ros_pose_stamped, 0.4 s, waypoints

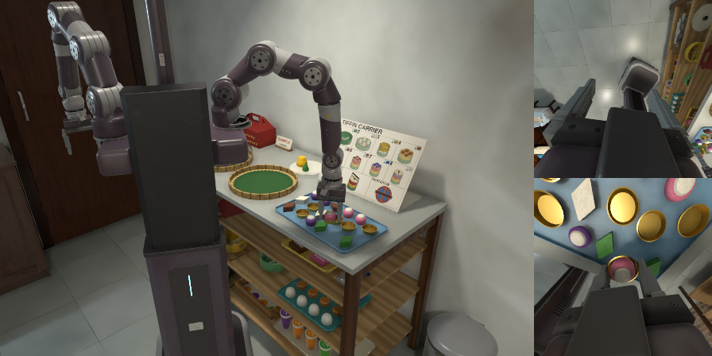R -85 -496 79, 0 0 -100, -41 -91 0, 51. L 312 363 270, 0 0 -100, 27 -96 0, 94. Base. Camera -1199 -86 790, 89 -15 -43, -18 -98 -3
right_pose: {position: {x: -0.0846, y: -0.4956, z: 0.0792}, orientation: {x: -0.978, y: 0.209, z: -0.001, w: 0.001}}
right_gripper: {position: 0.0506}
left_pose: {position: {x: 0.3120, y: 0.3635, z: 0.2699}, orientation: {x: 0.991, y: 0.135, z: -0.002, w: 0.001}}
left_gripper: {position: 0.0940}
base: {forward: 0.0000, left: 0.0000, turn_left: 0.000}

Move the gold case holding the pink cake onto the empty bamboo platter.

right_pose: {position: {x: 0.0403, y: -0.4180, z: 0.0887}, orientation: {x: -0.965, y: 0.261, z: 0.001, w: 0.005}}
right_gripper: {position: 0.0486}
left_pose: {position: {x: 0.3128, y: 0.3639, z: 0.2695}, orientation: {x: 0.991, y: 0.135, z: -0.002, w: 0.001}}
